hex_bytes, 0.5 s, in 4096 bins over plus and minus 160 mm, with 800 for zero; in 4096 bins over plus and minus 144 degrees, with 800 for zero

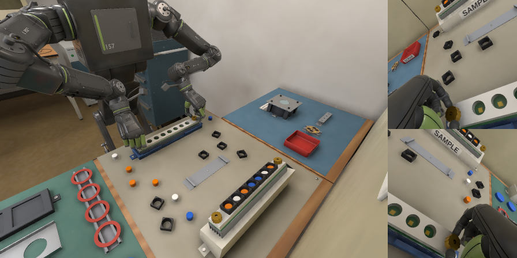R -205 480 513, -1 100 1, 61 1 -79, 12, tips 17 28 106, 17 66 108, 6 44 74, -10 41 66, -22 39 59. L 9 479 695, 1 100 -1, -82 1 57, 11, tips 17 -28 106, 18 -64 107, 6 -43 74, -10 -40 65, -21 -39 59. Base. Camera 520, 1 61 79, 100 -1 0

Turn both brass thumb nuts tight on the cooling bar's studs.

8107E78008017FEAB9FFF80788D7C880E7807C48017FF7BE8018017C380D8097DD7FB80180D7FA805AC6FFF80E7A57E88138547F68017FF7CE8017FF7D17FD7FE7D8800800800
